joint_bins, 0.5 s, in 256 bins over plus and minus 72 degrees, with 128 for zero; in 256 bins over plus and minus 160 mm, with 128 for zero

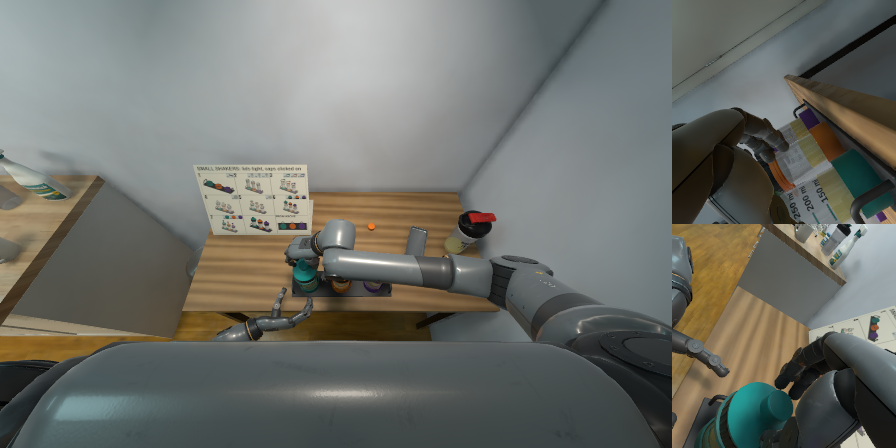R joints 33 31 -76 109 33 -48 10, 380 99 1000, 0 1 -100, 26 96 1, 43, tips 17 17 123, 26 77 125, 6 76 124, -13 41 67. L joints -24 32 -40 73 -23 54 -65, 303 131 893, 91 -39 -14, 40 92 0, 80, tips 17 2 124, 28 -95 125, 6 -95 125, -17 -96 121. Torso joints 910. Base. Head 0 58. Camera 119 0 1650, 53 0 -85, 0 -100 0

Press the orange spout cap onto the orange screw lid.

130 130 130 134 130 124 130 113 128 128 128 128 128 128 128 128 128 128 128 128 128 128 128 128 128 128 128 214 128 128 128 128 128 128 128 128 128 128 128 128 128 128 128 128 128 128
